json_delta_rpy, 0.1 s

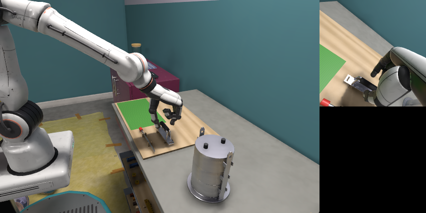R 584 -43 80, 0 0 -100, 99 10 0, 26, tips 21 33 177, 21 100 178, 9 62 105, -14 57 94, -30 55 85. Base. Camera 348 -704 508, 27 85 -45, 95 -30 0

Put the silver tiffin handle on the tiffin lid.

{"arm": {"position": {"x": -0.1, "y": -0.8, "z": -3.0}}}
